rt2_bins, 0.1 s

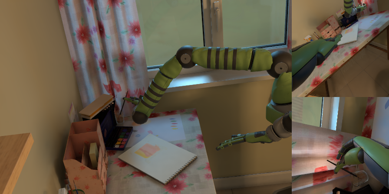R 337 -965 131, -8 -100 5, -86 5 -51, 29, tips 15 19 147, 24 63 144, 6 63 144. L 385 -188 120, 10 -19 -98, -47 86 -21, 31, tips 63 -122 85, 27 -162 112, 4 -174 118. Camera 1421 435 1125, -57 -66 -49, -70 70 -14

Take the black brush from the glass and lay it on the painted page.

0 128 124 128 128 128 128 205 128 129 128 128 127 128 128 126 128 128 128 128 128 128 128 187 128 128 128 128 128 128 128 128 128
